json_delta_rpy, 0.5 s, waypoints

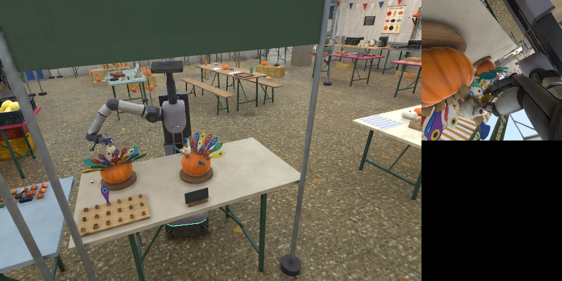R 278 -456 204, 92 40 1, -39 88 -26, 8, tips 12 27 104, 20 48 106, 5 46 105, -9 36 47. Base. Camera 1842 119 936, -90 7 -43, 10 99 -5

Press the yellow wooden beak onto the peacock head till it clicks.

{"arm": {"position": {"x": 14.1, "y": 5.8, "z": 0.4}, "rotation": {"roll": -0.1, "pitch": 0.0, "yaw": 0.0}, "grip": 0.00, "thumb": {"thumb_x": 1.2, "thumb_y": 7.3, "thumb_z": -2.0}, "index": {"index_x": -1.5, "index_y": -6.3, "index_z": -2.1}, "middle": {"middle_x": 0.0, "middle_y": -1.4, "middle_z": -0.8}, "ring": {"ring_x": 0.0, "ring_y": 0.0, "ring_z": 0.8}}, "base": {"forward": 0.0, "left": -0.1, "turn_left": 0.0}}
